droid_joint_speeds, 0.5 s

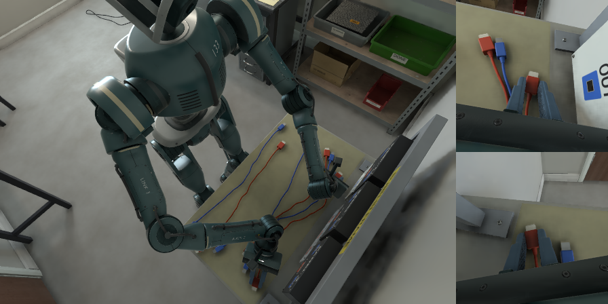R joints 60 26 -94 73 31 -91 -51, 535 -271 18, 27 -62 -73, -93 -38 -2, 20. L joints 50 4 -67 49 12 -104 -53, 535 199 22, 7 70 -71, 100 -9 1, 21. Torso joints 469. Base. Camera 542 -296 945, -37 30 -88, 74 67 -8

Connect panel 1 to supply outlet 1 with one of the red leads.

[0.03, 0.07, -0.01, 0.15, -0.01, -0.04, -0.01, 0.91, -0.02, 0.08, -0.02, 0.21, 0.00, -0.08, -0.03, 0.91, 0.000, 0.000, 0.000, 0.000]
